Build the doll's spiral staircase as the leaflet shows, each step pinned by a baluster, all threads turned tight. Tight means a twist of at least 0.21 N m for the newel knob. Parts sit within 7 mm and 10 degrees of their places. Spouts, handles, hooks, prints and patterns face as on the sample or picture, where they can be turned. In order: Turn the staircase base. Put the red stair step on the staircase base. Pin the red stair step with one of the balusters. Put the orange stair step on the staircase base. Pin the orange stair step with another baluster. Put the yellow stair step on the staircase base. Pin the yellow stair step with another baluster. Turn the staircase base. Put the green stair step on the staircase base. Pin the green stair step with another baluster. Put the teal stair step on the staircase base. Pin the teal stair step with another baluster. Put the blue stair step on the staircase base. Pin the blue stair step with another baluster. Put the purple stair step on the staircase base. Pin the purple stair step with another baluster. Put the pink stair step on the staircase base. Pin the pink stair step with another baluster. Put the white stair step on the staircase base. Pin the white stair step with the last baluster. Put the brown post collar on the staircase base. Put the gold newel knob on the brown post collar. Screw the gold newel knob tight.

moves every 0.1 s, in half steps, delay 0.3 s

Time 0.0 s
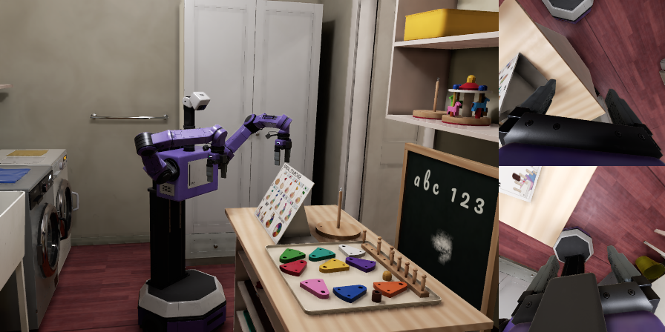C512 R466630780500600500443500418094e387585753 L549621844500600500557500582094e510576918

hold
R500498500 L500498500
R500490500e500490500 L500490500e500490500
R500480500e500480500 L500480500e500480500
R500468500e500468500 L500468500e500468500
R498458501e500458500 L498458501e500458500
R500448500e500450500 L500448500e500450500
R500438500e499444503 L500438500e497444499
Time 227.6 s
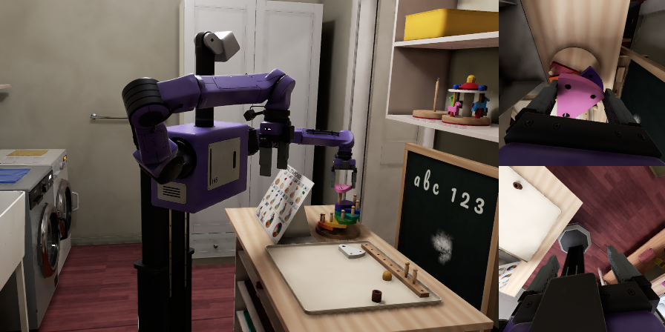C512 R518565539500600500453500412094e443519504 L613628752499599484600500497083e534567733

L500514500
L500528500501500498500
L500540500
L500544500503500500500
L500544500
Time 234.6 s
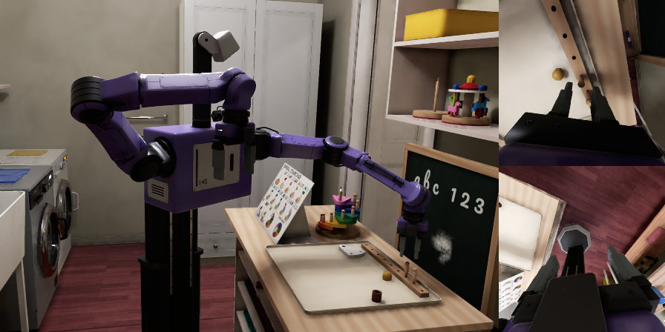C512 R492565525500600500430500428094e410520512 L642653614500600500594500466036e582570664

L500542500
L498536499
L500522500
hold
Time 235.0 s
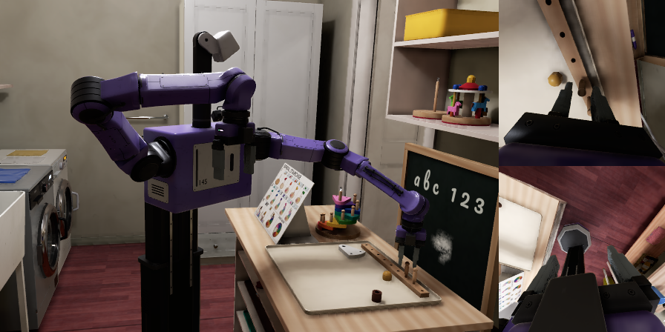C512 R492565525500600500430500428094e410520512 L642661614500600500594501466036e582574662

hold
L500500500
L500500500498500499464
hold
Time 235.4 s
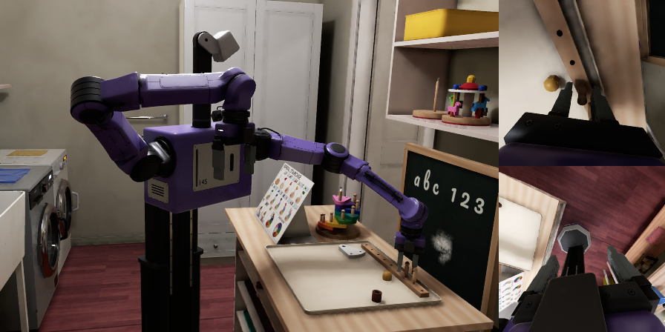C512 R492565525500600500430500428094e410520512 L642666614500600500594501466036e581576660

hold
hold
L500500500
hold
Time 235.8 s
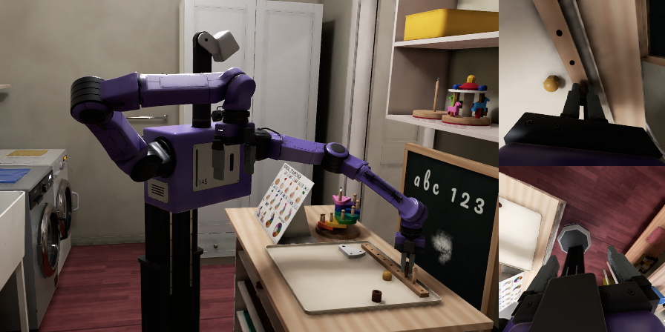C512 R492565525500600500430500428094e410520512 L642666614500600500594500466014e581576660

hold
L500480500
L498458504
L494434532500502500500
L487426567502504501500e488464589
L481426608502506501500
L477432632499508502500
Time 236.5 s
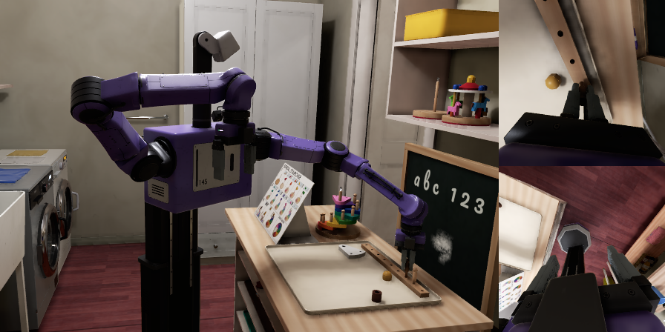C512 R493565525500600500430500428094e410520512 L642662614500600499594500466014e581574661

L473438649499508502500
L471444654499508502500
L471448654501508503500
L471452654501508503500
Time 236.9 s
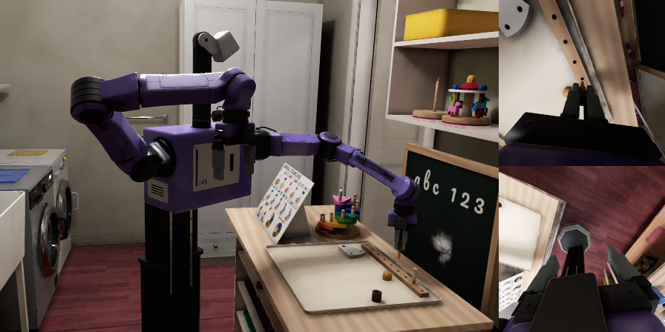C512 R492565525500600500430500428094e410520512 L639650632501600499593499462014e578568679

L470452656
L472452657500506500500
L472452657500508500500e419504575
L472452657499508502500e424506560
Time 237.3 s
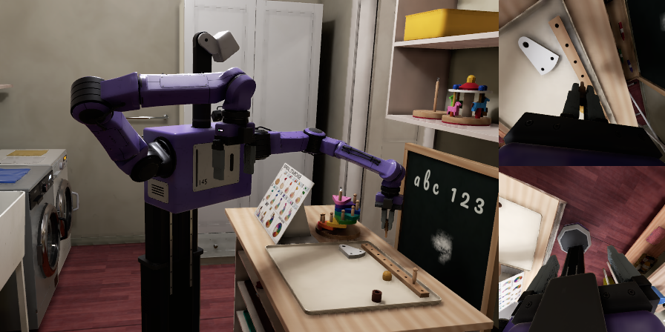C512 R492565525500600500430500428094e410520512 L634641658500600499591500458014e567567700

L471452658501508503500e431504550
L472450657501508503500
L472452657502508501500
L473452655500508500500
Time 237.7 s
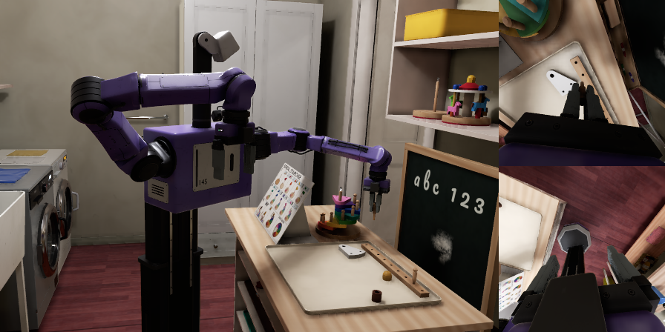C512 R492565525500600500430500428094e410520512 L629632685500600498589499454014e553568714

L472454657500506500500
L472456657500506500500
L471464658502508501500
L473476655502508501500
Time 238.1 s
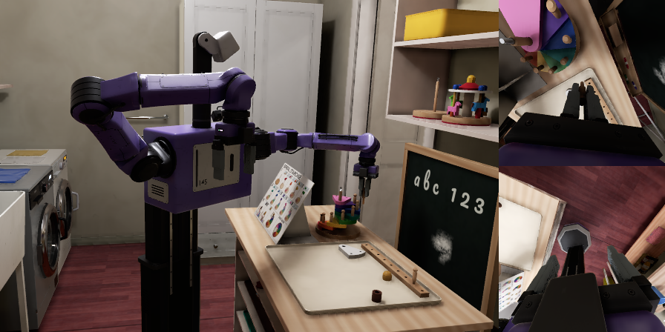C512 R492565525500600500430500428094e410520512 L625624711499600498587499450014e542569720

L475504640502508501500
L479528618502508501500
L486544577502508501500
L493546543
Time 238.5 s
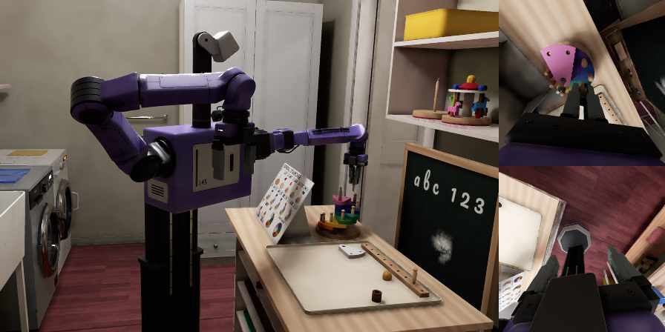C512 R492565525500600500430500428094e410520512 L620618738499600498584500446014e538570722

L500532515
hold
hold
hold
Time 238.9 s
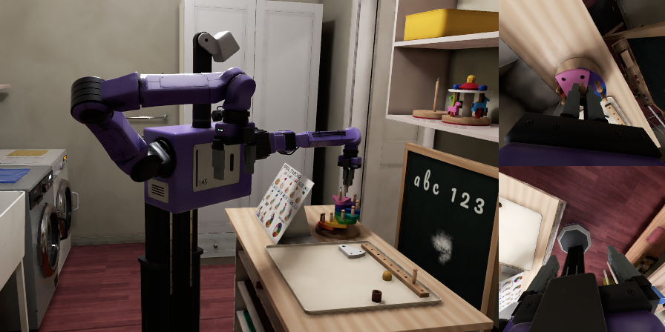C512 R492565525500600500430500428094e410520512 L617625751498600498582500443014e540571721

hold
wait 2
L500512500
L500524500501500498500
L500532500
